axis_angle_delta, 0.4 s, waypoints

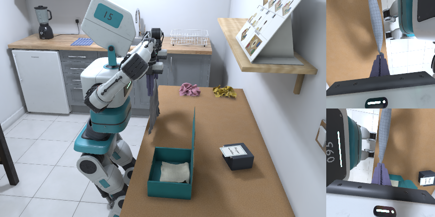R 272 -43 1095, 0 0 -100, 100 -1 0, 3. L 271 200 1095, -1 0 -100, -100 0 1, 3. Base. Camera 458 -1298 1673, -8 88 -47, 100 10 0

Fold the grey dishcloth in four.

right gripper: 0.0
left rotation: 0.01 0.12 0.99 0.1; gripper: 0.1
base: 0.0 0.0 0.0
